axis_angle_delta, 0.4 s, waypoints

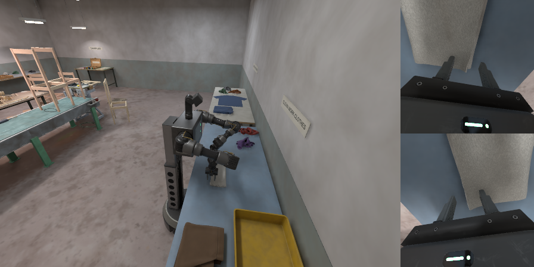R 288 -111 43, 0 0 -100, 100 5 0, 54. L 276 105 44, 0 1 -100, -100 -5 0, 57. Base. Camera 416 -1231 1180, -18 84 -50, 98 22 2

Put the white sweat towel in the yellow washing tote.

right position: 3.2 0.1 -0.4; rotation: 0.19 -0.23 -0.95 0.1
left position: 3.4 0.0 -0.5; rotation: -0.04 -0.74 0.67 0.1
base: 0.0 0.0 0.0
